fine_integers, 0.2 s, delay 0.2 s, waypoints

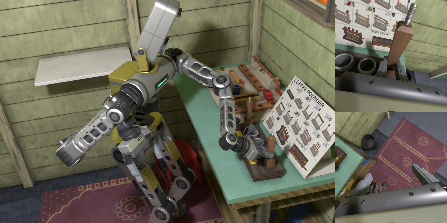R 334 -471 363, 42 0 -91, 0 -100 0, 110. L 602 23 122, 70 53 -47, 61 -80 1, 21. Base. Camera 854 -1163 1162, -44 70 -57, 87 49 -7
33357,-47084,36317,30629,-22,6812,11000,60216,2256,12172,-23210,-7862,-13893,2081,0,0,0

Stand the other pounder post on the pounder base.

33619,-47066,36203,30666,-44,6546,11000,60224,2371,10430,-23509,-7909,-13535,5,7,1,1
